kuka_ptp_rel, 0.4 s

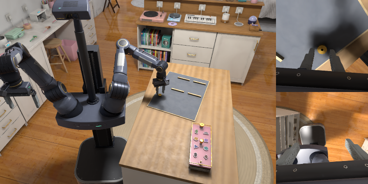R joints -12 11 14 67 -22 110 20, 395 -204 1284, 0 0 -100, 0 -100 0, 110. L joints 5 -65 -70 119 -69 77 -45, -93 489 928, 0 0 -100, 26 -97 0, 35. Torso joints 531. Base. Camera 1144 317 1983, -76 1 -65, 2 100 -1

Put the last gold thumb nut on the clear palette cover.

R: PTP_REL {A1 -0.01, A2 0.01, A3 0.00, A4 -0.05, A5 -0.01, A6 0.04, A7 -0.01}
L: PTP_REL {A1 0.11, A2 1.23, A3 -1.63, A4 0.19, A5 0.35, A6 -2.04, A7 13.91}
